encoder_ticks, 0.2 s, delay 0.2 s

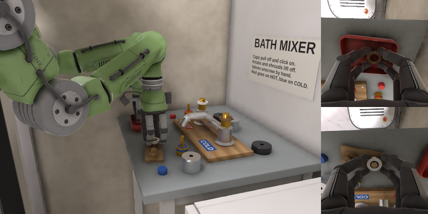R joints -41 -19 35 94 125 141 76, 324 17 30, 0 0 -100, 0 100 0, 26, tips 19 -20 146, 18 22 147, -18 21 147, -18 -20 147. L joints 3 -48 59 90 44 -126 -49, 329 213 24, 0 0 -100, 0 100 0, 12, tips 19 13 146, 18 -15 146, -18 -15 146, -18 14 146. Torso joints 738. Base. Camera 178 -641 341, 24 92 -30, 97 -25 -2
1579,1831,2445,3116,3473,3657,2915,26,19,-20,146,18,22,147,-18,21,147,-18,-20,147,2086,1503,2718,3071,2551,616,1492,12,19,13,146,18,-15,146,-18,-15,146,-18,14,146,738,0,0,2048

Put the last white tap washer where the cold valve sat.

1579,1831,2445,3116,3473,3657,2915,11,19,-13,146,18,14,147,-18,13,147,-18,-11,147,2086,1503,2718,3071,2551,616,1492,18,19,16,146,18,-18,146,-18,-19,146,-18,17,146,738,0,0,2048
